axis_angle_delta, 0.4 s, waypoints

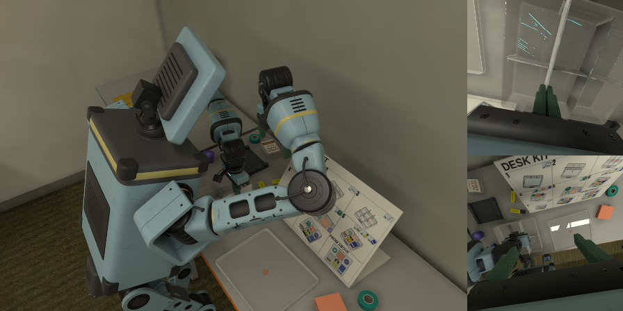R 391 -185 380, 0 0 -100, 0 -100 0, 110. L 333 -35 79, 0 0 -100, 1 100 0, 1. Base. Camera -100 -811 1012, 37 67 -65, 85 -53 -6

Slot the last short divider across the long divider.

right position: 0.0 0.0 0.0
left position: 0.0 0.0 -2.9; gripper: 0.0
base: 0.0 0.0 0.0
